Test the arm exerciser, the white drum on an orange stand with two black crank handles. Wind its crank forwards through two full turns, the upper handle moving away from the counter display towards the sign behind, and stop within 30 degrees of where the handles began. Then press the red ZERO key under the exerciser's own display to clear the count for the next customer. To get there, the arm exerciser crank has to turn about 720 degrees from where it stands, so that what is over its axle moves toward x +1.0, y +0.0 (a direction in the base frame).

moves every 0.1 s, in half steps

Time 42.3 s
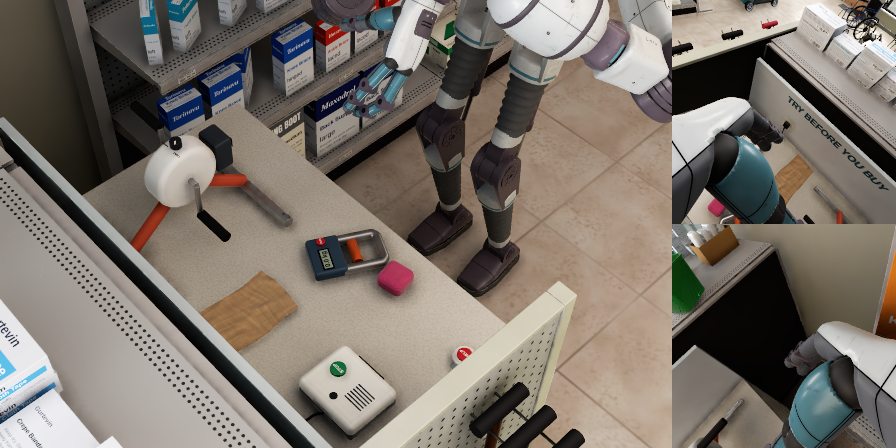C550 R409805684508567426409536522119t521486652i530630654m506630655e505832675 L507776558430567522493462592119t521513652i530370654m506370654e640792568

hold
Li499500500m500502500
Li497500500m500524498
Li494500500m500554482
Li493500499m502567454
Lm503549448
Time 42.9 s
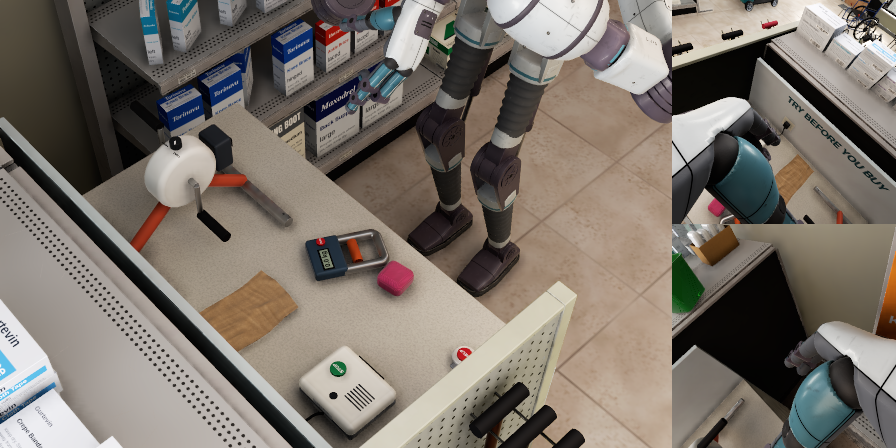C550 R409806684508567426409536522119t521486652i530630654m506630655e505832675 L507776558430567522492462592090t521514652i523373654m507435623e640792568

Lm502522462
hold
Lm500502492
Li499501500m500500494
L495512504498502501500t500497501i499504500
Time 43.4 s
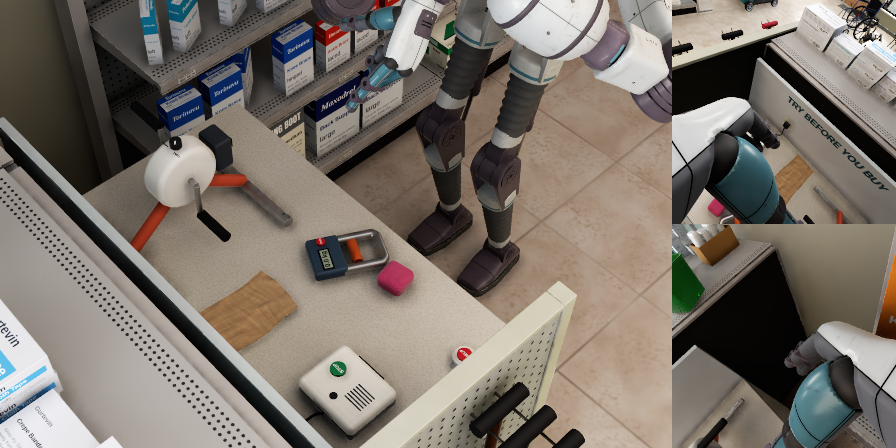C550 R409806684508567426409536522119t521486652i530630654m506630655e504832675 L507776558430567522493462592082t521514652i522377655m508446594e640792568

L487530511494504500500t500493501i500507500
L476558522489506498500t500490501i500507499
L466580530484510497500t500489501i500507499
L459594534482512498500t500490500i500507499
L457596535480512499500t500490500i500508500e497540510
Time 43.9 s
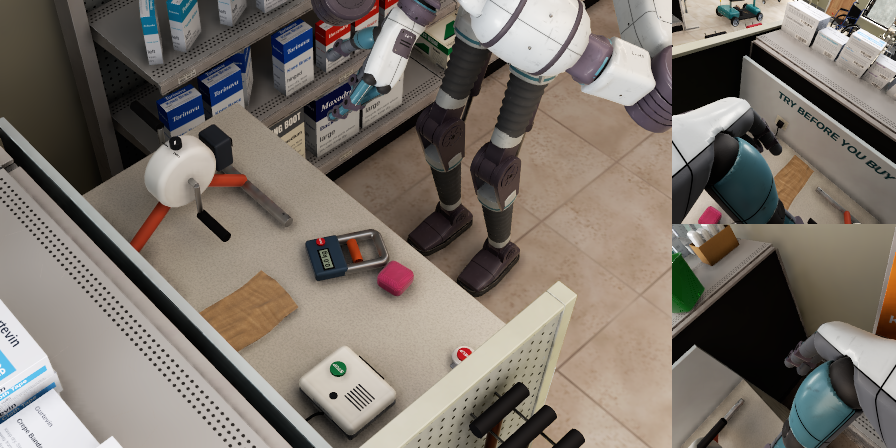C550 R409806684508567426409536522119t521486652i530630654m506630655e505832675 L500794565432571519500473596061t522499653i522390655m508446593e639799569

L457596535478512499500t500489500i500510500e493538511
L459596534478512499500t500489500i500511500e492540512
L459598534478512499500t500489500i500505500e487546511
L456598531478512499500t500491500i500505500e483546513
L455596529478514498500t500499500i500504500
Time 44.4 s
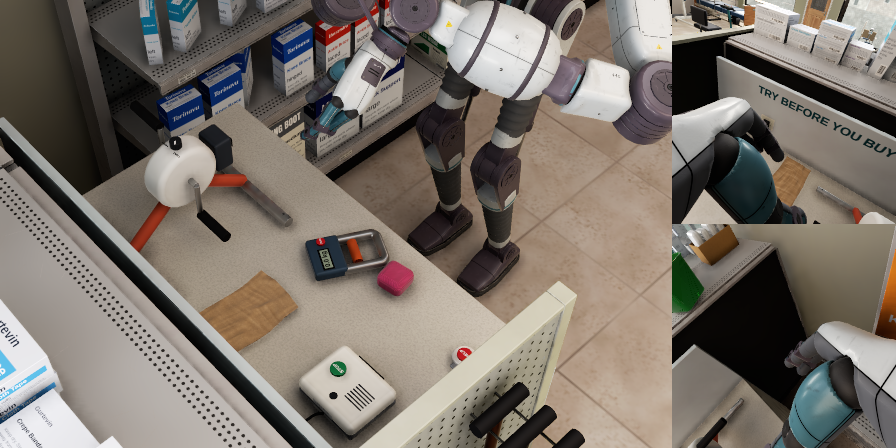C550 R409806684508567426409536522119t521486652i530630654m506630655e504832675 L489819573435575512510492599040t522483653i522401655m508446593e636809572

L456594531476514498500t500493499i501513499m500500497
L458598530476514498500t499500500i500501500m500500501
L456598531474516499500t500497500i500501500m500500501e477546519
L455596527472516500500t500501500i499495500e477540517
L452598526472516500500t500499500e473542520
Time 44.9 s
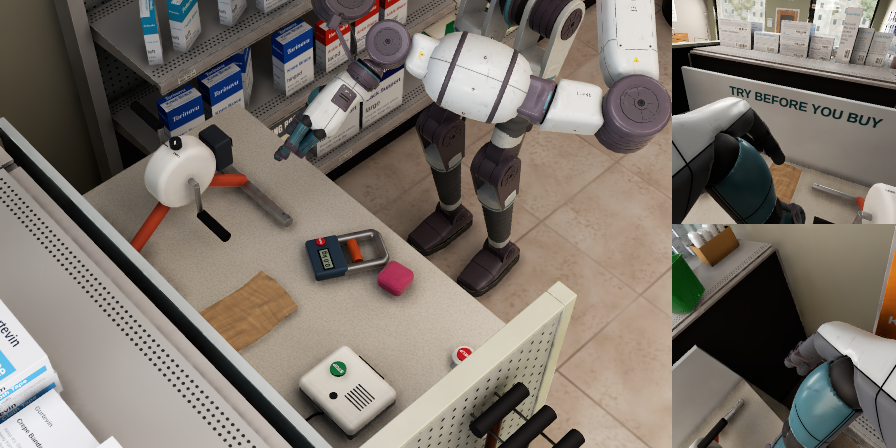C550 R409805684508567426409536522119t521486652i530630654m506630655e504832675 L478843580438578504524515596036t521481653i522405654m508446593e630821576

L453600524471518498500e472546523
L451594524470518498500i500499500e470544524
L454592519467518497500e470540524
L455588517467520497500e470538524
L455582512467520497500e472534521
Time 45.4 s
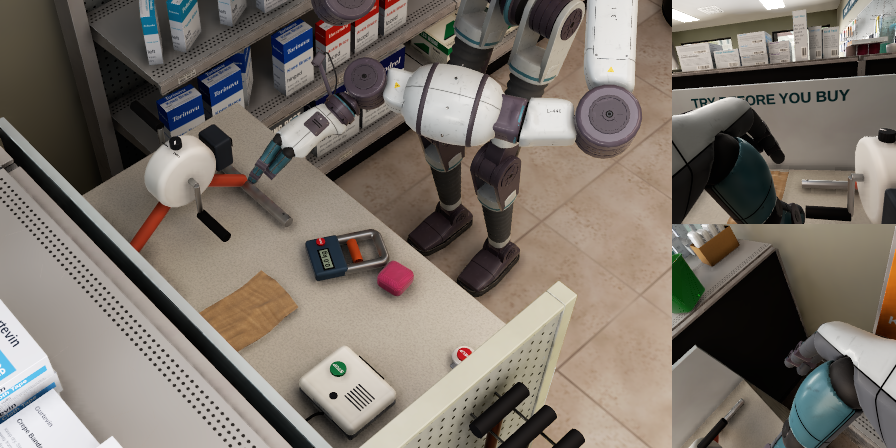C550 R409805684508567426409536522119t521486652i530630654m506630655e505832675 L466867585440580492541539582036t521481653i522403654m508446593e622831582

L459578509468520499500e473530520
L460568506468520499500e473526519
L462560501468520499500e475522518
L468554499471518498500e476518515
L473542495474514499500e481514511
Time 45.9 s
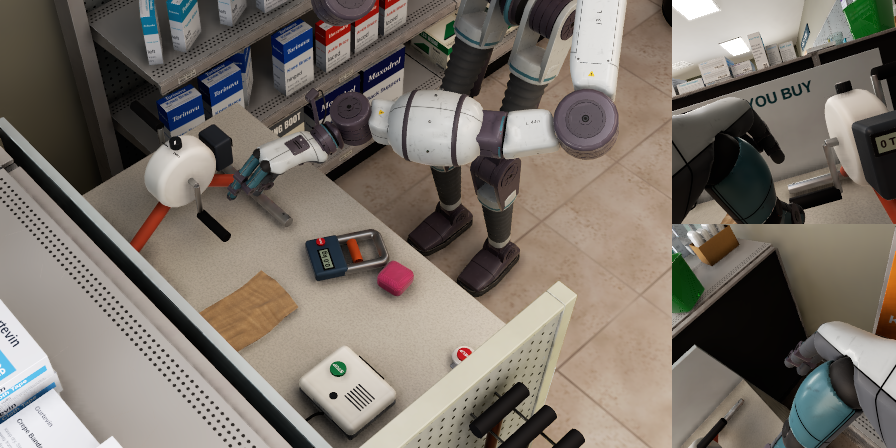C550 R409806684508567426409536522119t521486652i530630654m506630655e505832675 L456883586439577481554558561036t521481653i522403654m508446593e615838587

L478526493480510499500
L487520494487508499500
L492510496492506501500
hold
L500502500500500500500
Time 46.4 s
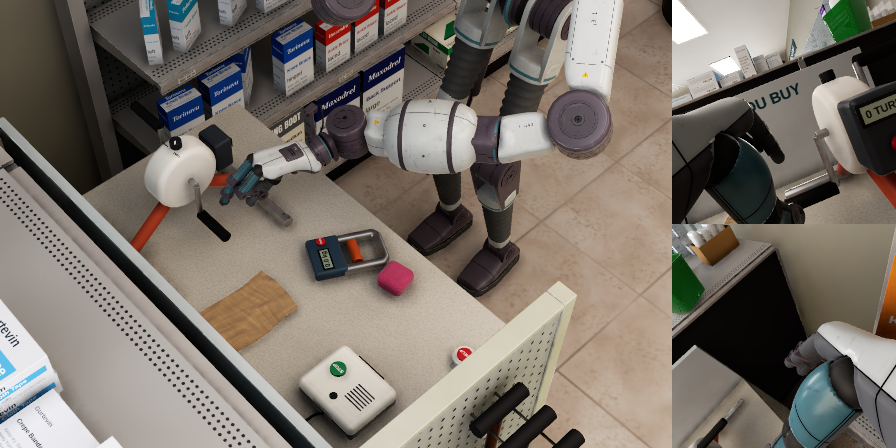C550 R409806684508567426409536522119t521486652i530630654m506630655e504832675 L453887585438575477558563552036t521481653i522403654m508446593e613839588

hold
hold
L497504499
L486520492t500496500i500503500
L471542485t500495500i500504500
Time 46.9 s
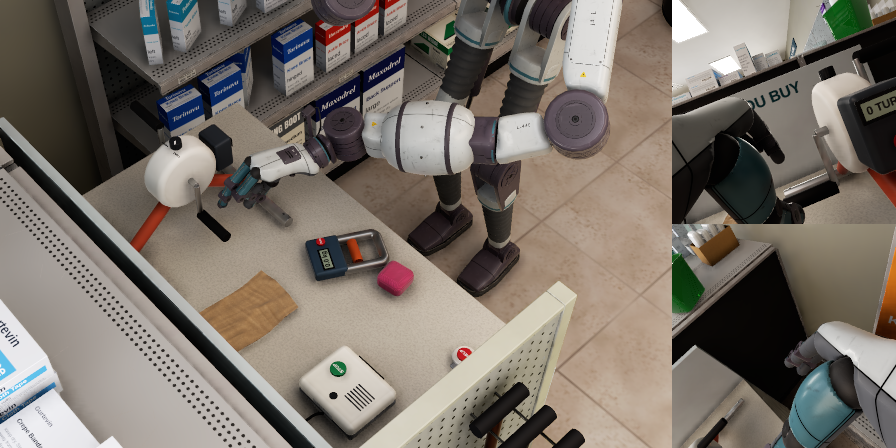C550 R409805684508567426409536522119t521486652i530630654m506630655e504832675 L452889584438575477558563552034t521479653i522404654m508446593e612840589

L456562478t500495500i500504500e453524528
L447570477t500496500i500504500e442524534
L452558479t500496500i500504500e448522532
L465544487t500496500i500504500e460518525
L480524492t500496500i500504500
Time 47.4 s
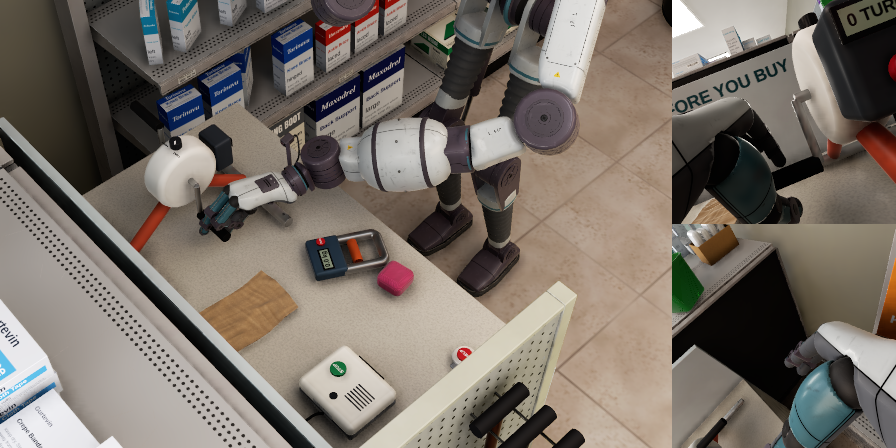C550 R409806684508567426409536522119t521486652i530630654m506630655e505832675 L441904580439576477558563552025t521473653i522410654m508446593e600845596

L490512495t500496500i500504500
L497504497t500496500i500504500
Lt500496500i500504500
Lt500496500i501504500
Lt500496500i501504500
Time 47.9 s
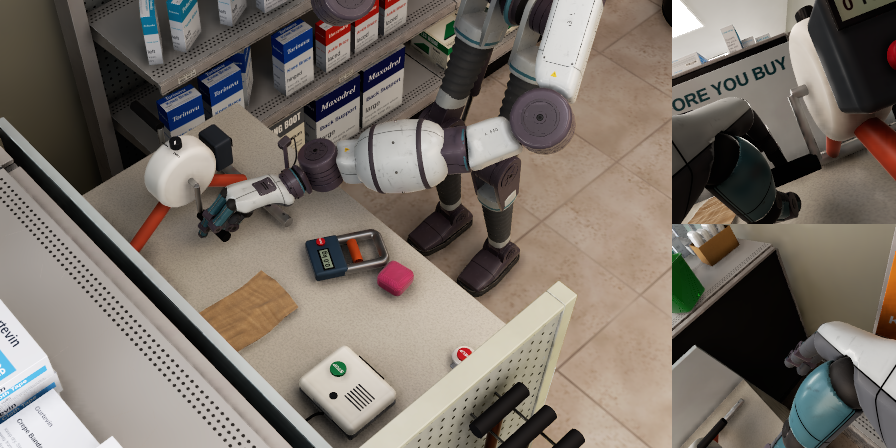C550 R409806684508567426409536522119t521486652i530630654m506630655e504832675 L440905579438575477558563552016t522467653i523415655m508446593e598846598

L500500500t500496500i501504500
Lt500496500i500504500
Lt500495500i500504500
Lt500495500i500504500
Lt500495500i500504500
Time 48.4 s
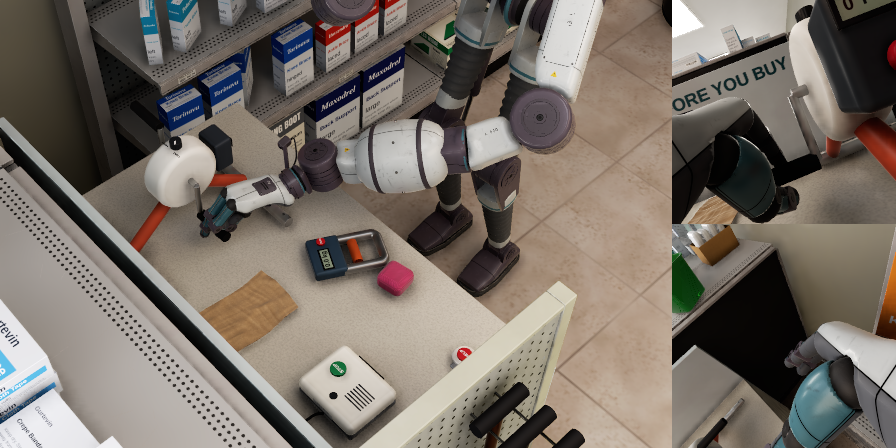C550 R409806684508567426409536522119t521486652i530630654m506630655e504832675 L440905579438575477558563552007t522461653i524421655m508446593e598846598

Lt499495500i500504500
Lt499495500i500504500
Lt500495500i501504500
Lt500495500i500504500
Lt500499499i500501500
L501500502t501491497i501508498m500500498
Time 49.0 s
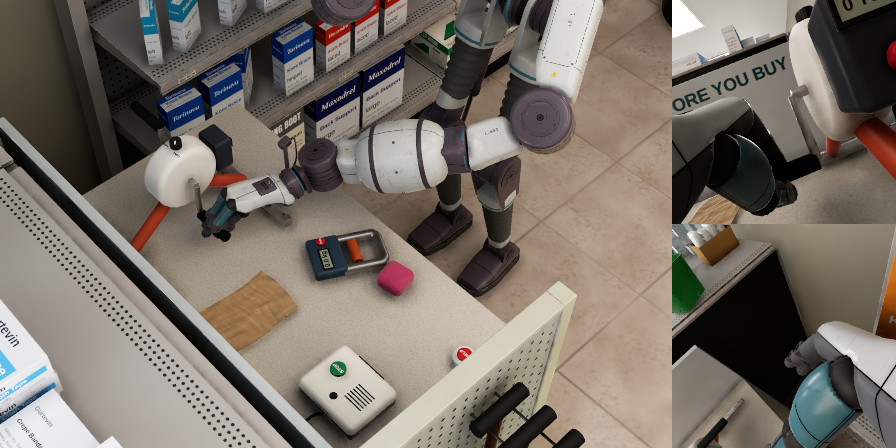C550 R409805684508567426409536522119t521486652i530630654m506630655e504832675 L440905579438575477557563552000t521456654i524426655m508446593e598846598

L511504513501500497500t502482493i503517494m500501496
L528502530505500496500t503475491i504523491
L550482550505500496500t503478492m500500496e547490478
L566456563505502496500i504524490m501500496e561480469
L561420561501502497500t502482493i504524490m501500496e559470463
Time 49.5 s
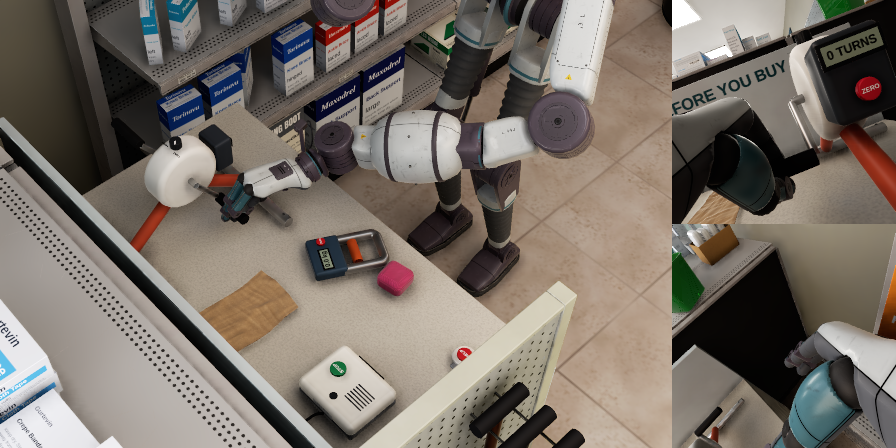C550 R409806684508567426409536522119t521486652i530630654m506630655e504832675 L450901589441578479560559554000t522449651i524429654m509445586e606845594

L547396547i504521491m500500496e548464463
L522382526496500506500i503518492m500500497e528462466
L500376504493502511500t501482493i503517493m500500497e513462472
L476380481490502514500e494468479
L456392461489500517500m500500497e476472487
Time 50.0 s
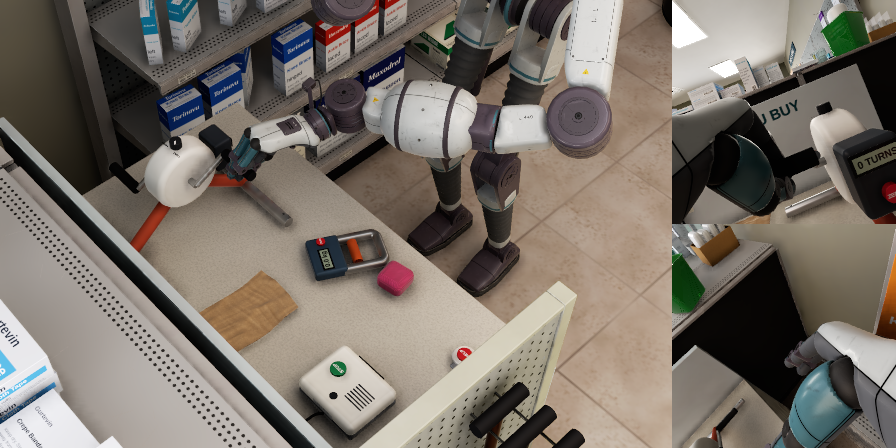C550 R409805684508567426409536522119t521486652i530630654m506630655e504832675 L452873590438575476557564551000t522449651i525433653m509443582e611835586

L436418443487500518500e460482496
L422440428487500518500e447492507
L417476424488500515500m500502498e439506518
L416506422490500514500e430516530
L422540427492500512500t502481493e428526542
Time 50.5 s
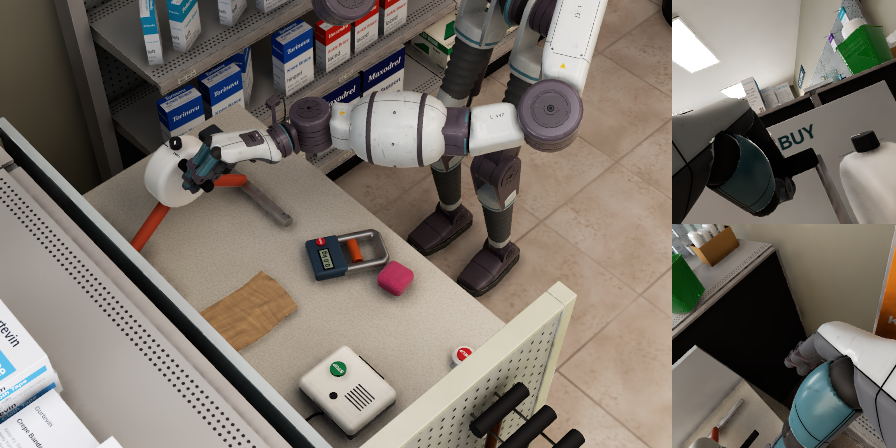C550 R409805684508567426409536522119t521486652i530630654m506630655e505832675 L431865572430565469550575544000t522450651i525435652m509443579e598833588

L431568436i502513494m500501500e427534550
L448594453499500503500e437540553
L467614469504498499500e447542554
L493626492507498495500e469542548
L516624515510500492500i503515494e495542538
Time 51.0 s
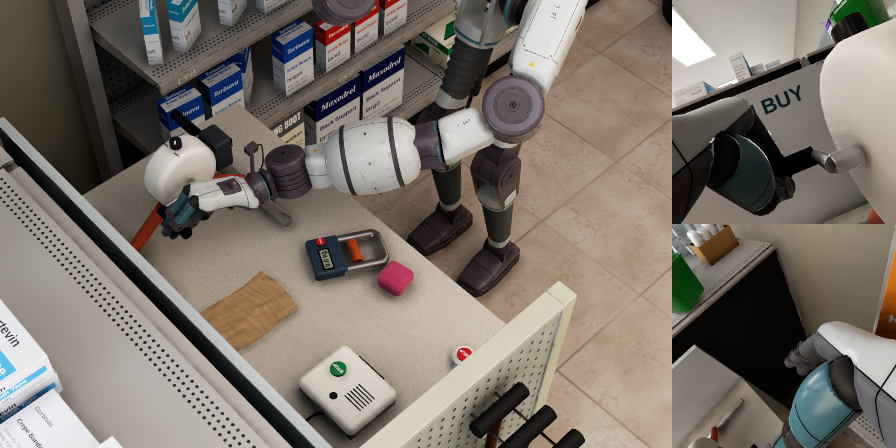C550 R409806684508567426409536522119t521486652i530630654m506630655e505832675 L423889564432567470551573545000t522449651i525433652m509442579e583841600

L542610538512500491500e525540521
L561592556512500491500e550536507
L578564573512500491500e573528490
L587532581512500491500t502482493i502517493e586518479
L591496584510500492500e591504470
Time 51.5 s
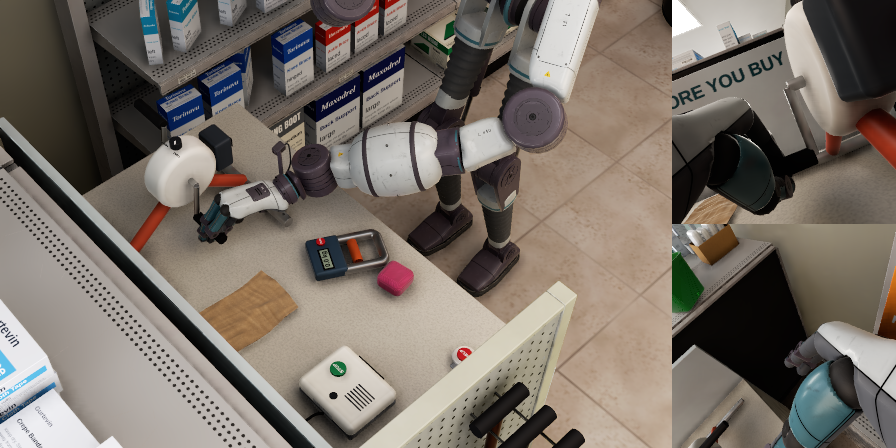C550 R409806684508567426409536522119t521486652i530630654m506630655e504832675 L439907579440577477559562552000t522448651i525432653m509442579e595847599

L590464582509500495500e587490466
L578430573e579478465
L564406557e563472464
L539390537498502505500e545466466
L516382515496502508500e525464469
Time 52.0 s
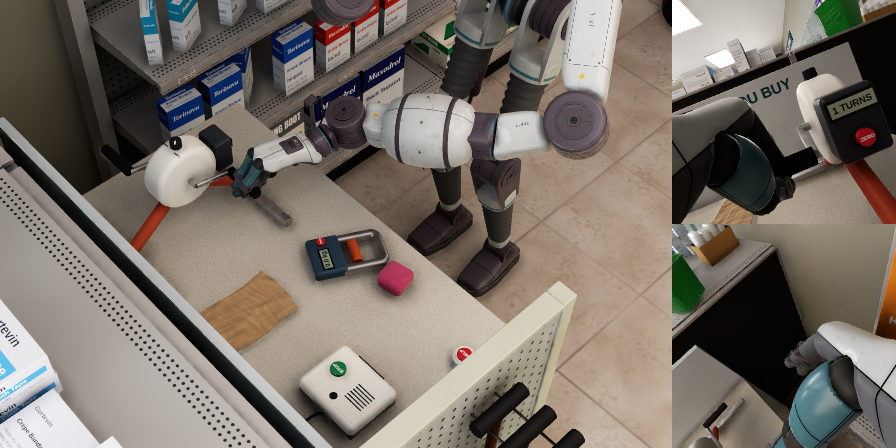C550 R409805684508567426409536522119t521486652i530630654m506630655e504832675 L454887593441578478560560553000t522448651i525432653m509443579e612841590

L493384492493500511500e505466475
L471390474490500514500e489470481
L451408454487500516500e471476490
L435422439487500516500t503480492i503515493e457484499
L422454428488500515500e446496509
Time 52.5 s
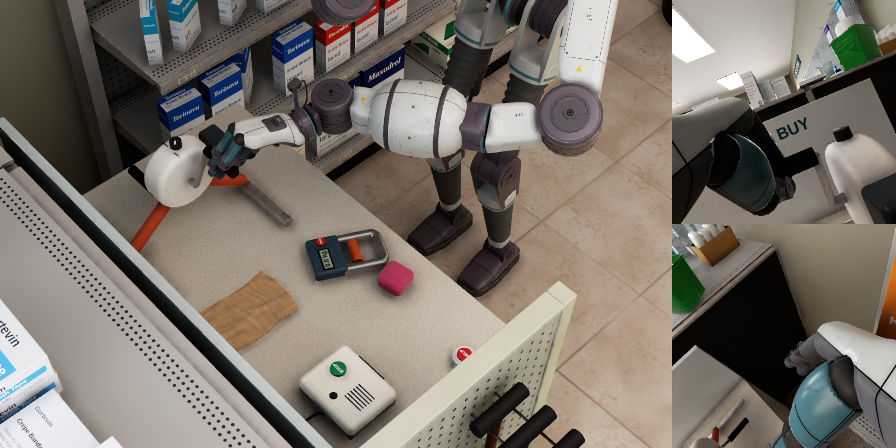C550 R409805684508567426409536522119t521486652i530630654m506630655e504832675 L443865583434570472553570548000t522449651i525433653m509444579e607834586

L416484422488500515500e437508521
L417518424490500514500i502514495e429518533
L422548428493500511500e427528544
L438578442498500505500t503479492i502513495e431534551
L454602457e439538555
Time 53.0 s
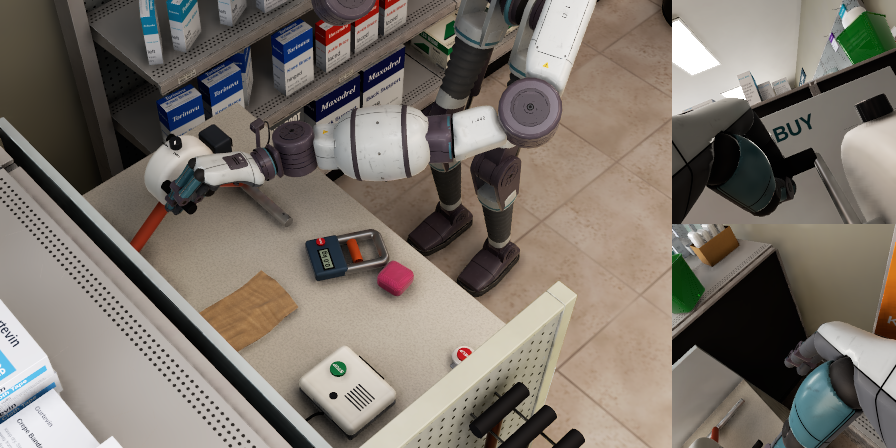C550 R409805684508567426409536522119t521486652i530630654m506630655e505832675 L424873566429563469549576543000t523450652i525435653m509442579e590837594

L477620479505498496500t503478491
L499630498508498493500
L526624524510500492500t501481493i502515494e506544534
L551608545512500491500i503515494e534540517
L570578562512500491500i503517493e561530499
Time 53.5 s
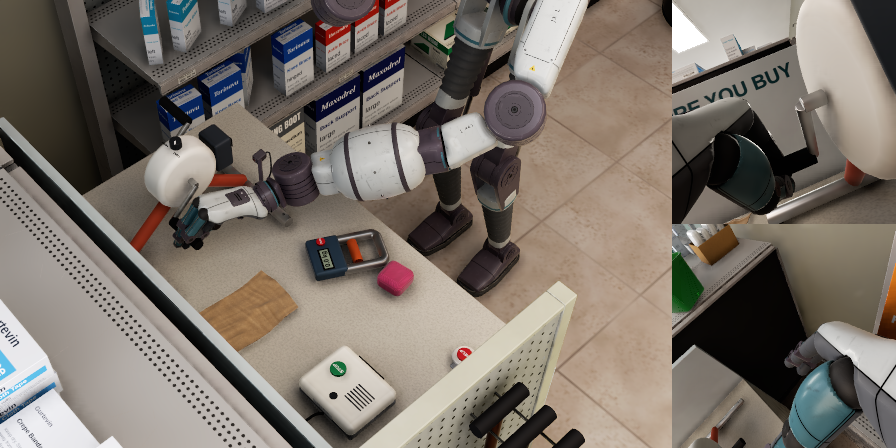C550 R409806684508567426409536522119t521486652i530630654m506630655e505832675 L428901569436572473555568549000t522448651i525432654m509442580e586845602

L580550573512500491500e576524487
L575522570511500494500i503519492e574514481
L559500555508500497500e558504483
L536490534
hold
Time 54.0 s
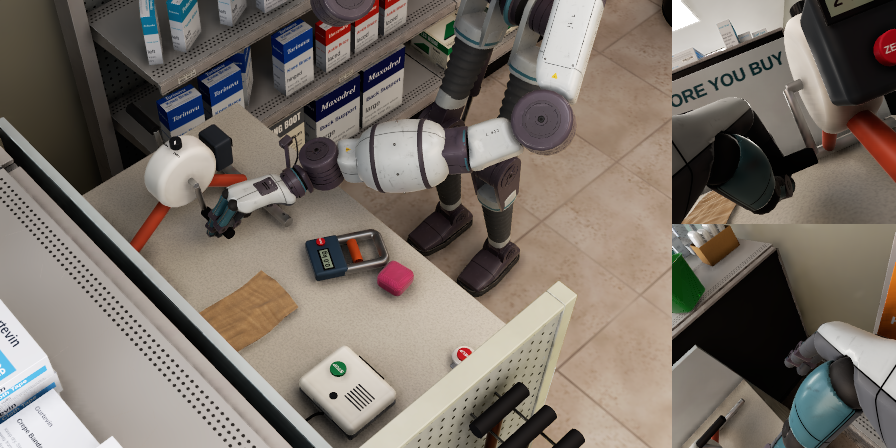C550 R409805684508567426409536522119t521486652i530630654m506630655e504832675 L441907581441577478559561553000t522448651i525431653m509443579e599847598

hold
hold
L507490506t502487495i502513495
L508488505t501495499i501505499m500501500
Lt500501500i500500501m500500501
L508486505i500500499m500499500
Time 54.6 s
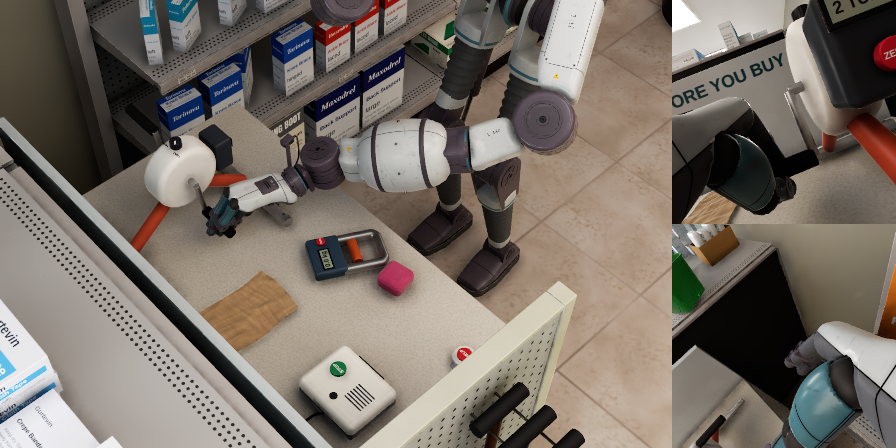C550 R409805684508567426409536522119t521486652i530630654m506630655e504832675 L442906581440577478559561553000t522452652i524429655m509444580e600847598

L508488505t500499499i500501499m500499500
L508494504t501497498i500500499
L507494502t501497498i500497500
Lt500504499i499491500m500500502
L507492502t499510500i498487501m500504506
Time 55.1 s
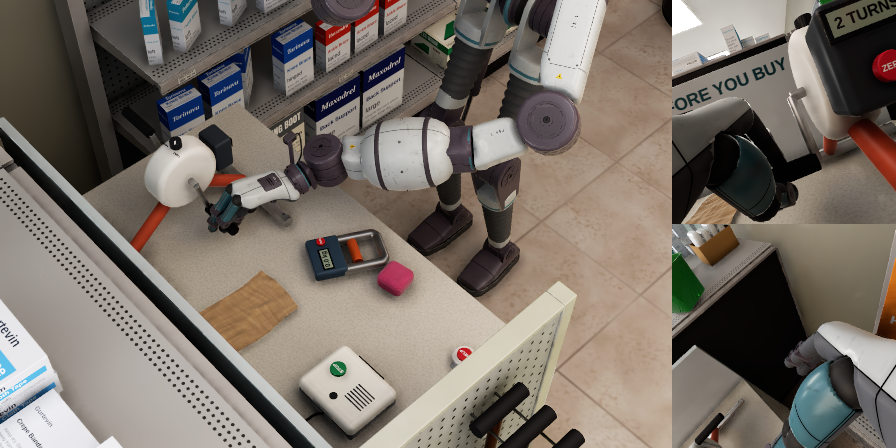C550 R409806684508567426409536522119t521486652i530630654m506630655e505832675 L443904582439576478558562553004t522458652i524424654m509443581e601847598

L510490503t499516500i498485501m500502506
L517484506t499520500i498487501m500502509
L523476511i499488500
L535464521496498501500t500511501i499488500m500500506
L547458536492496501500t500508501i499488500e546496485
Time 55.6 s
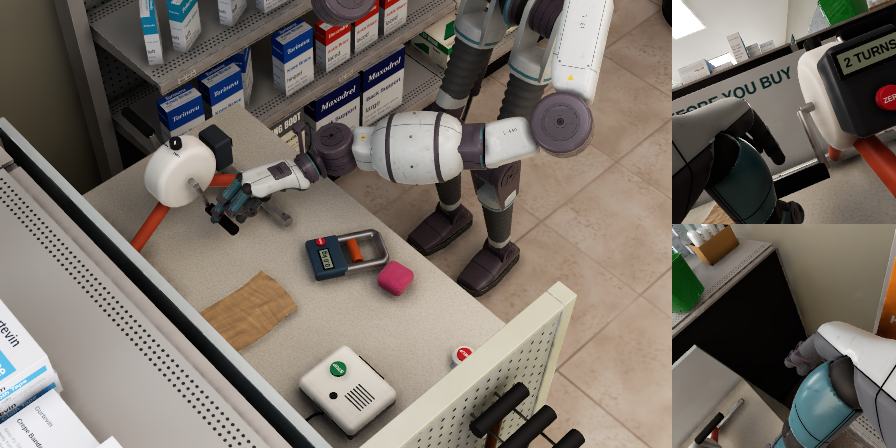C550 R409806684508567426409536522119t521486652i530630654m506630655e505832675 L449898585439575476557563552036t521481653i522404655m509446591e607846595

L558470564490494502500t500509501i499488500e547508495
L563482583489494504500t500510500i500489500m500500501e546522509
L560496599489494504500t500511500i500489500e539534524
L555502603487494505500t500512500i500489500e529538532
L544506607487492505500t500512500i500489500e515544541
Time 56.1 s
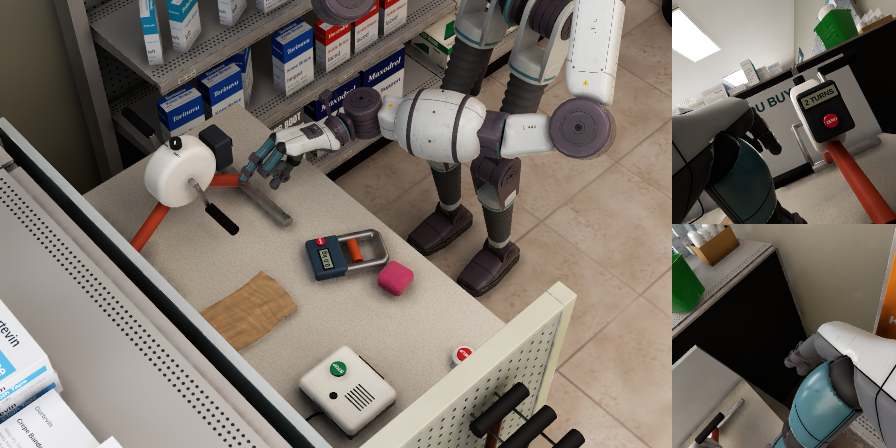C550 R409805684508567426409536522119t521486652i530630654m506630655e504832675 L464894607438570465552570548061t521497654i521385655m509446593e618851598

L535512613486492503500t500512500i500491500e501550549
L514510614484490504500i500494500e479554559
L493510609481490507500e457554569
L468510576481488507500e441542565
L451508535481490505500
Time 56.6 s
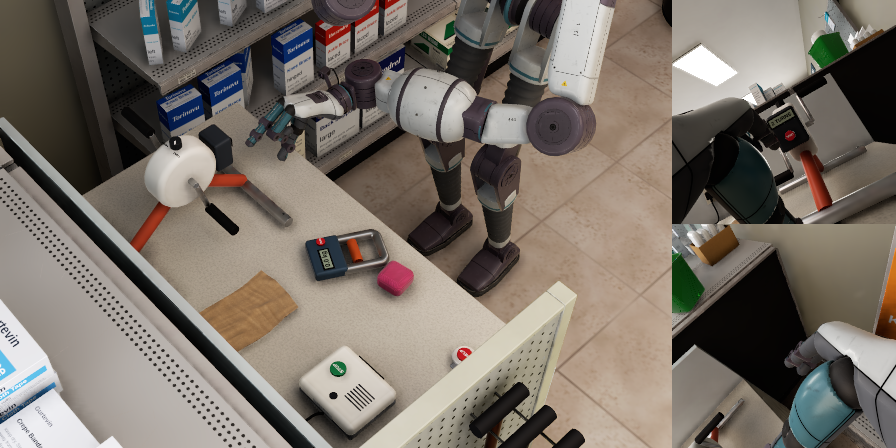C550 R409806684508567426409536522119t521486652i530630654m506630655e505832675 L464896630439561450545579542075t521507653i521377655m509446593e611864612

L452500503486492503500
L467502491492496503500
L486500490496498501500
L496500495
hold
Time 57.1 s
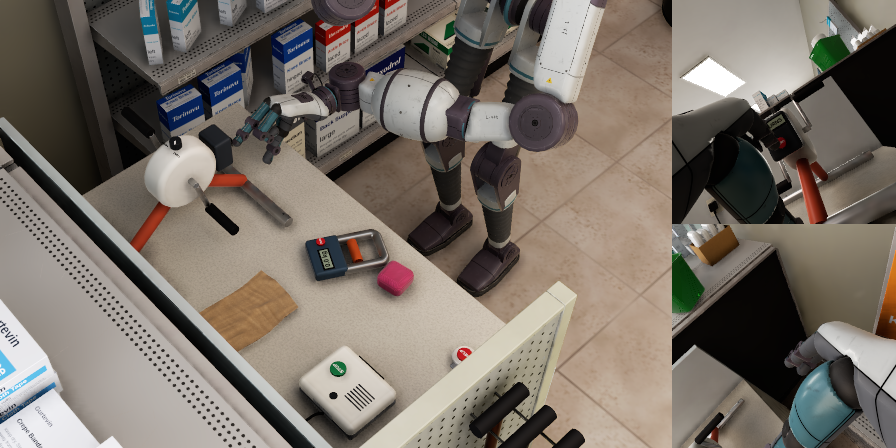C550 R409806684508567426409536522119t521486652i530630654m506630655e505832675 L458896629439557445542582538075t521507654i521377655m509446593e604865617

hold
L490500495
L481500490
L478500487
L484502487
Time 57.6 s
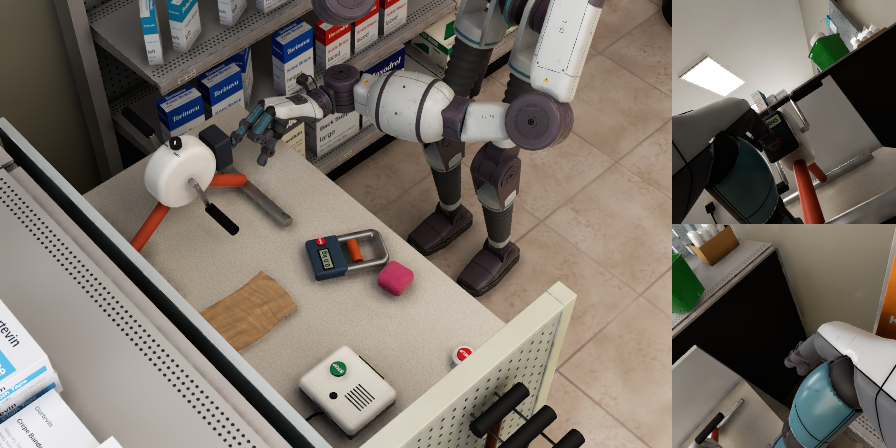C550 R409806684508567426409536522119t521486652i530630654m506630655e505832675 L455896627439557445542582538074t521507654i520378655m509446593e601865617

L487500488i501501500
L488500485e489492493
L489502487
L493506492i502496499
L508508504
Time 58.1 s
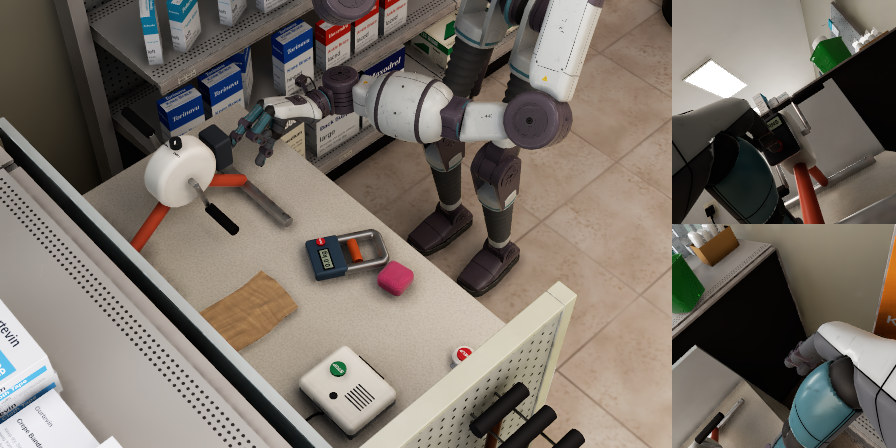C550 R409805684508567426409536522119t521486652i530630654m506630655e505832675 L454896627438555444541583537073t521507653i520380655m509446593e600865617

L524504519i502495499
L546498538e532510499
L566490550i500499500e542510499
L576482551i499501501e551510498
L574476543e550506496
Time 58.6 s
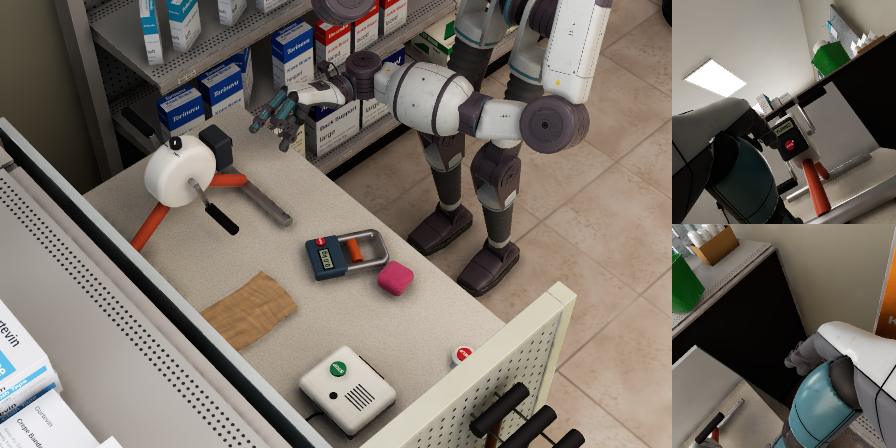C550 R409805684508566426409536522119t521486652i530630654m506630655e504832675 L468893637439557445542582538075t521507653i522376654m509446593e609867617

L556480530
L536484517
L515490507i500501500
hold
hold
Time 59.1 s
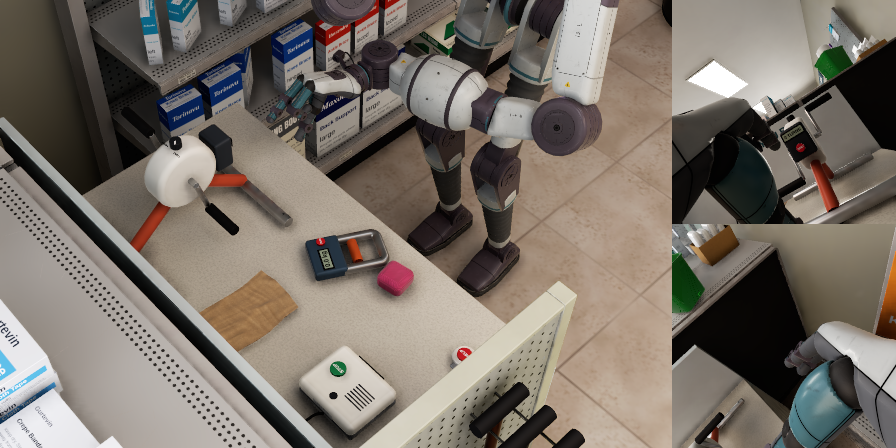C550 R409806684508567426409536522119t521486652i530630654m506630655e505832675 L475891640439557445543582538074t521507653i521378655m509446593e615867616

L500500500
hold
hold
hold
hold
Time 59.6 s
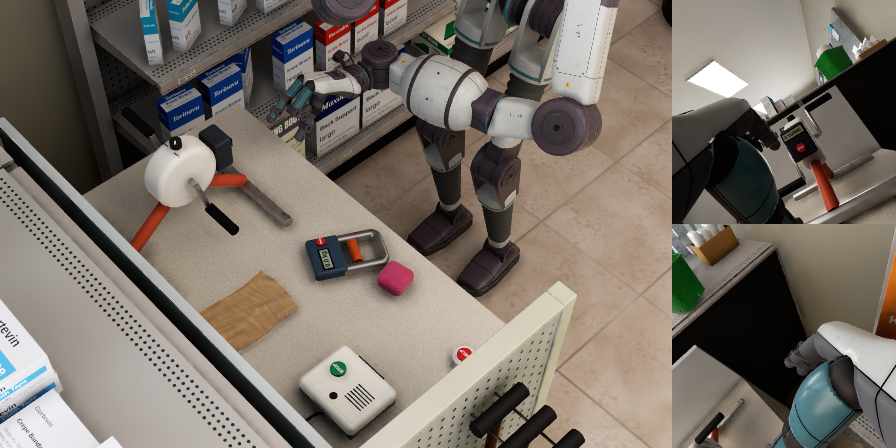C550 R409806684508567426409536522119t521486652i530630654m506630655e505832675 L475891640439557445543582538074t521507653i521378655m509446593e615867616

hold
hold
hold
hold
hold
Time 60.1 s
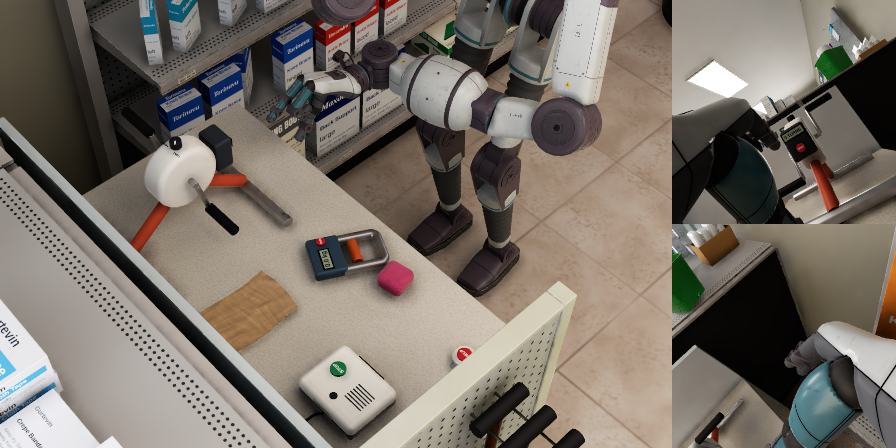C550 R409806684508567426409536522119t521486652i530630654m506630655e505832675 L475891640439557445543582538074t521507653i521378655m509446593e615867616

done
